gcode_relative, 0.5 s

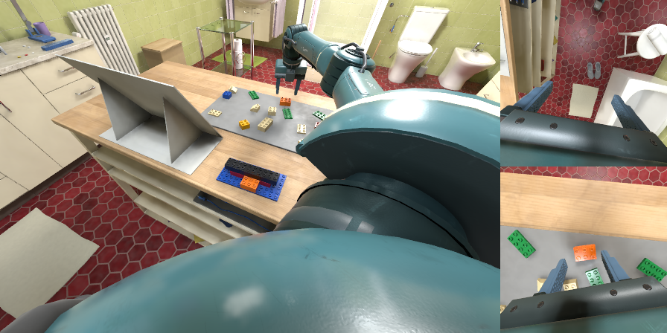R 469 -714 71, 12 -17 -98, -83 -56 0, 64. L 611 238 317, 0 0 -100, -25 97 0, 110. Base. Head -48 49. Camera 81 -58 462, 44 -48 -76, -74 -67 0

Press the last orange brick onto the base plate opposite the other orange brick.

T1 G91 G1 X1.7 Y-5.8 Z-11.4 A0.1 B0.4 C-4.0 S63.6
